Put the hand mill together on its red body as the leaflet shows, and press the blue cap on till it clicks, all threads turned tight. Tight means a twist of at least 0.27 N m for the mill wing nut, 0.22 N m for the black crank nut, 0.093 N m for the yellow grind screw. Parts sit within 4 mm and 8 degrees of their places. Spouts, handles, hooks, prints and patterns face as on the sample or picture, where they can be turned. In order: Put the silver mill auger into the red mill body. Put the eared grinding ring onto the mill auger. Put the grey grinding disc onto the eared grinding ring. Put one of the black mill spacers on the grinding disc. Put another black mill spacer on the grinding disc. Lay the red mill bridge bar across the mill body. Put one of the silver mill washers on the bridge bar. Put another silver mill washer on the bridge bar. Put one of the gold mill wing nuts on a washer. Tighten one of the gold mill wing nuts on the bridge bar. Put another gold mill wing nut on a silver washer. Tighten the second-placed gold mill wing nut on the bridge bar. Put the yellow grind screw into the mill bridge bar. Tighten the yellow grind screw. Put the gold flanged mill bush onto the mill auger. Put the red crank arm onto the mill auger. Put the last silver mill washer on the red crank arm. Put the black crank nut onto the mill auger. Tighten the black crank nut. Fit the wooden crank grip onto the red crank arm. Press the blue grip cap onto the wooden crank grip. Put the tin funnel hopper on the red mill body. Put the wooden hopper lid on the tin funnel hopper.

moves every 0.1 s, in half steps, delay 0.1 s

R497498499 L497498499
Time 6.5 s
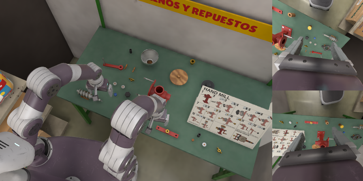C566 R512786333499600499401500517094e490671302 L445796377499600500401499517094e416687339

hold
R497496497e495506491 Le496504495
Re488512483 L499496496e493508492
Re485518478 Le491512486
Re484522476 Le490516487
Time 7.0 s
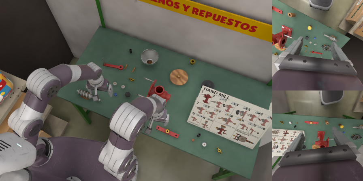C566 R512786333499600499401500517094e489672300 L445796377499600500401499517094e416688339

Re483526474 L497498499e490520487
Re483528474 Le489522485
Re485528478 Le489522485
Re487526479 Le490520488
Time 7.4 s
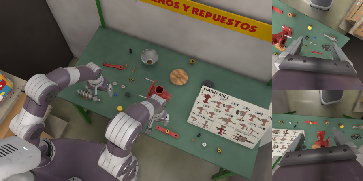C566 R512786333500600499401500517094e486677295 L445796377499600500401499517094e413692336

Re491522484 Le493516492
R497500499e493516490 L497500499e496512495
L499500498
hold
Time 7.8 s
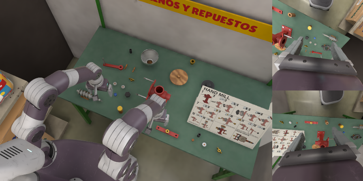C566 R512786333500600499401500517094e483682291 L445795377499600500401499517094e412695333

hold
hold
hold
R477500507 L485508505497518499460
R455500516 L469520516495538497460
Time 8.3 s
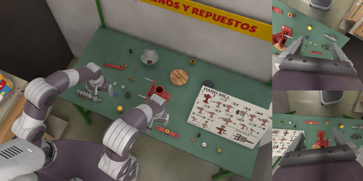C566 R512786334499600499401500517094e483682291 L445796377499600500401499517094e412696333

R435500527 L447538531492552496460
R428500531500498500500 L428552544491560497466
R435502527 L416564552492562494500
R450500520503500501500 L412570555493562490500
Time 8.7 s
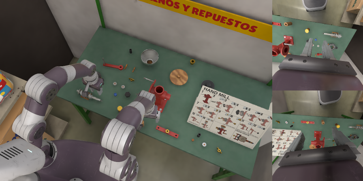C566 R501786339500600499401501517094e481682292 L435803382500600494413503549024e409700341

R471500509503502501500 L412572553495562489500
L412574553498562488500
L414578554502560487500
R499498498 L416582553505560484500
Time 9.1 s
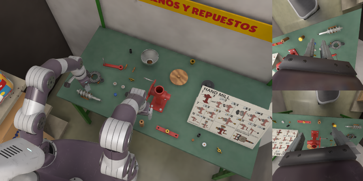C566 R494787342500600499401501517094e480682293 L417818394505599487444513582024e401711356

L418584553508562485500
L421588554512562486500
L424592553515562487500
L431596547517562486500
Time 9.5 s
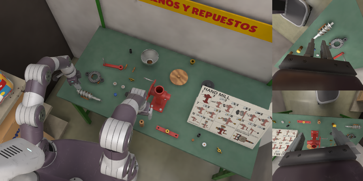C566 R494787342500600499401500517094e480682293 L401836406511599487486515598024e390727368

L443598539517560488500
L457596530516554491500
L476578518513540496500
L492556507510526497500
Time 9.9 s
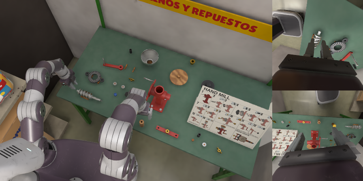C566 R494787342500600499401500517094e480682292 L389857415516598490529505595024e381748374

L499528503506514498500
hold
L500498500503500501500
hold
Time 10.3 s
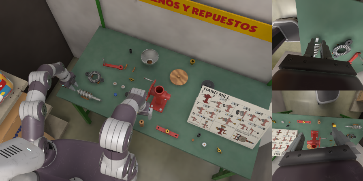C566 R494787342500600499401500517094e480682292 L388864416517598492542500591024e380755375

hold
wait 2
R501498496
L501496496
hold
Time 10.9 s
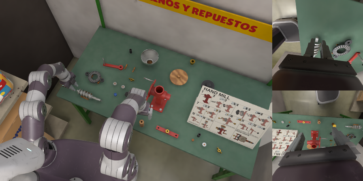C566 R494787342500600499401500517094e480682292 L388864416516598493541500591024e380755375

hold
hold
L503520497
L506542494
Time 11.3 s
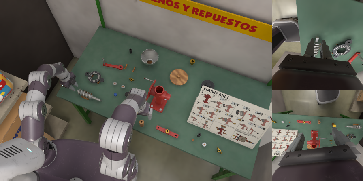C566 R494787341500600499401500517094e480682292 L388864416516598493541500591024e381754375

L506546494
L503538497
L501532497
L501528497
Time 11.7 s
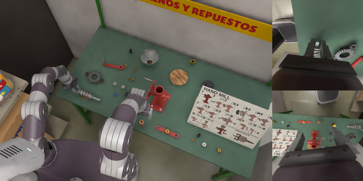C566 R494787341500600499401500517094e480682292 L389873415516598492541500591024e381762375

L505520496
L509510495
hold
hold
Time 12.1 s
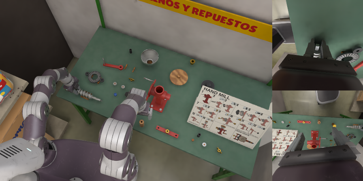C566 R494787341500600499401500517094e480682292 L390878415516598493541500591024e382767375

hold
L501498497500500500476
hold
hold
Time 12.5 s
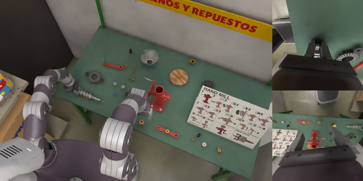C566 R494787341500600499401500517094e480682292 L390878414516598493541500591010e382767375

hold
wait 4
L499466498
L501434496
L508410493
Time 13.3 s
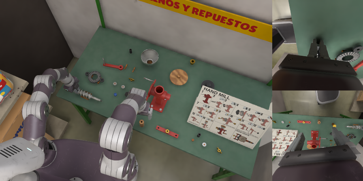C566 R494787342500600499401500517094e480682292 L390874414515599493541500591011e382765375

L516406478497498497500
L529406464
L541410450497498497500
L550418438497500497500
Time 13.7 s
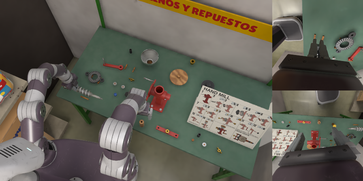C566 R494787341500600499401500517094e480682292 L394857409515599493540500591011e384745373

L550426438497502497500
L540442448
L529458464499500498500
L516476483
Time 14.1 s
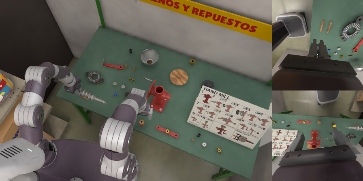C566 R494787341500600499401500517094e480682292 L403844398515599493541500591011e390729366

hold
hold
L499494498499500496500
hold
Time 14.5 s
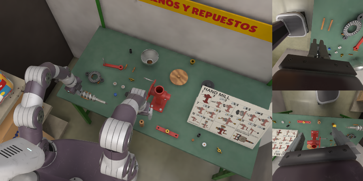C566 R494787342500600499401500517094e480682292 L404843396515599493541500591011e392726365

L499494498499500496500
hold
L501494497498500494500
L501494497 B505495500
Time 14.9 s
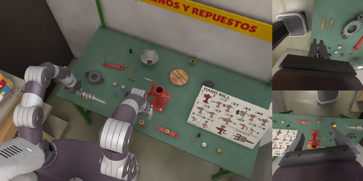C566 R494787341500600499401500517094e480682292 L404843396515599493541500591011e391726365

B514485500
B524475500
B532466500
B539459500
